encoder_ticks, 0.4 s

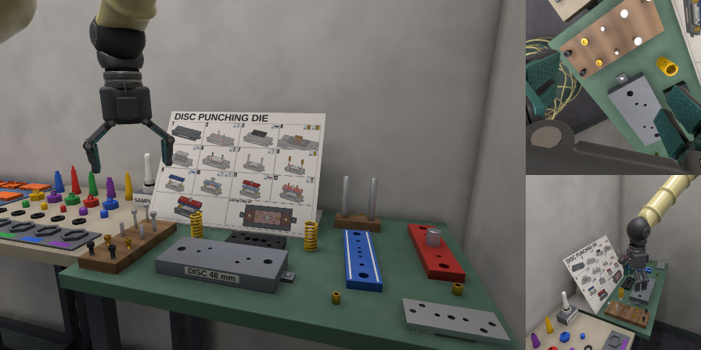R joints 153 22 29 121 -42 -51 19, 601 -133 978, 1 -1 -100, 49 -87 1, 112. Torso joints 522. Base. Camera 21 -429 1114, 97 8 -24, 8 -100 0
3789,2304,2375,3428,1565,1463,2266,112,522,0,0,2048

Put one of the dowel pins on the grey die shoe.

3741,2288,2376,3421,1536,1501,2009,112,521,0,0,2048
